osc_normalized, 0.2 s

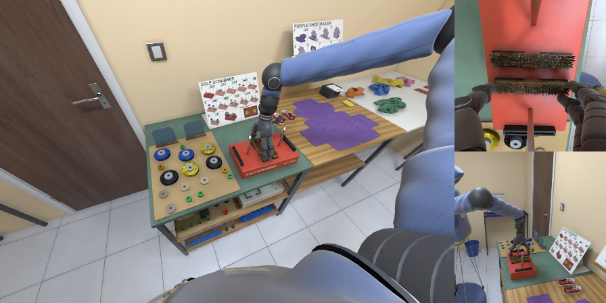R 667 -306 865, 0 1 -100, -100 -9 0, 131, tips 0 -79 177, 15 82 178, -15 67 180. Head -12 47. Camera 134 -23 1452, 67 -14 -73, -21 -98 0

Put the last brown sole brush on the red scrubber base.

[0.002, -0.001, 0.019, 0.000, 0.000, 0.000, -0.75, 0.000, -0.046, -0.007, 0.000, 0.065, -0.013, 0.000, 0.012, 0.001, 0.000, 0.000]
